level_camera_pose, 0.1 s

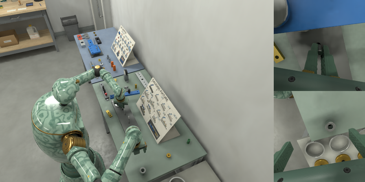R -28 1041 504, 0 100 -1, 94 0 34, 110. L -138 1183 985, 2 98 19, 99 0 -11, 8. Base. Camera 1252, -1 71 70, 100 2 0
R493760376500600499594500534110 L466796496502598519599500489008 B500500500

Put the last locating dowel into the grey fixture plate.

L465796496502598519599500489000
